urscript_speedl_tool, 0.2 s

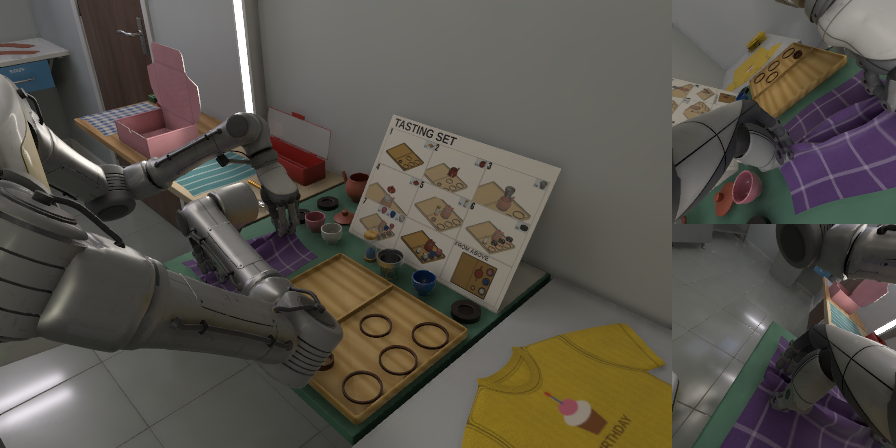R -283 681 928, 0 100 1, -65 -1 76, 36, tips 13 19 135, 25 72 136, 7 71 135, -11 43 71. L -144 648 1048, 1 100 0, -65 1 76, 0, tips 18 -49 133, 26 -65 135, 6 -66 134, -11 -47 60. Base. Camera 698, -1 52 85, 100 2 0

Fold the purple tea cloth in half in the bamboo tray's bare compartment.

speedl(in_tool([0.000, 0.000, 0.000, 0.00, 0.00, 0.00]), a=5) # right
rq_move(185) # right
set_thumb([0.001, -0.014, -0.004]) # right
set_index([0.000, -0.017, -0.004]) # right
set_middle([0.000, -0.015, 0.000]) # right
set_ring([0.000, 0.000, 0.000]) # right
speedl(in_tool([0.000, 0.000, 0.000, 0.00, 0.00, 0.00]), a=5) # left
rq_move(255) # left
set_thumb([0.000, 0.000, 0.000]) # left
set_index([0.000, 0.000, 0.000]) # left
set_middle([0.000, 0.000, 0.000]) # left
set_ring([0.000, 0.000, 0.000]) # left
set_base([0.000, 0.000, 0.00])
